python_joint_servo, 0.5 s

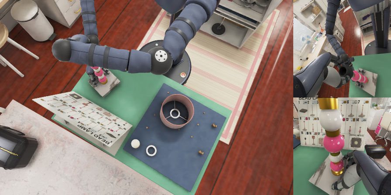R joints 54 23 -95 74 39 -16 76, 551 41 42, -13 57 -81, 97 23 0, 59, tips 17 -4 124, 15 97 125, 6 43 75, -10 41 66, -22 39 59. L joints 87 22 -79 66 120 -90 -78, 549 55 350, 0 0 -100, 55 83 0, 31, tips 20 -23 124, 23 -70 125, 5 -67 125, -10 -43 56, -22 -42 50. Torso joints 742. Base. Camera 602 554 1081, -18 -24 -95, -80 60 0
right.servo_j([0.949, 0.393, -1.653, 1.286, 0.685, -0.287, 1.334])
right.gripper.move(0.059)
right.move_thumb(0.017, -0.004, 0.124)
right.move_index(0.015, 0.097, 0.125)
right.move_middle(0.006, 0.043, 0.075)
right.move_ring(-0.010, 0.041, 0.066)
right.move_little(-0.022, 0.039, 0.059)
left.servo_j([1.521, 0.386, -1.382, 1.154, 2.095, -1.579, -1.355])
left.gripper.move(0.031)
left.move_thumb(0.020, -0.023, 0.124)
left.move_index(0.023, -0.070, 0.125)
left.move_middle(0.005, -0.067, 0.125)
left.move_ring(-0.010, -0.043, 0.056)
left.move_little(-0.022, -0.042, 0.050)
torso.move(0.742)
base.move(0.000, 0.000, 0.000)

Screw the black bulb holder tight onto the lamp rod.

right.servo_j([0.931, 0.384, -1.655, 1.258, 0.670, -0.275, 1.328])
right.gripper.move(0.056)
right.move_thumb(0.006, -0.002, 0.123)
right.move_index(0.014, 0.097, 0.125)
right.move_little(-0.021, 0.039, 0.059)
left.servo_j([1.517, 0.424, -1.375, 1.211, 2.078, -1.509, -1.244])
left.gripper.move(0.044)
left.move_thumb(0.018, -0.016, 0.124)
left.move_index(0.023, -0.076, 0.125)
left.move_middle(0.006, -0.077, 0.126)
left.move_ring(-0.010, -0.041, 0.060)
left.move_little(-0.021, -0.040, 0.053)
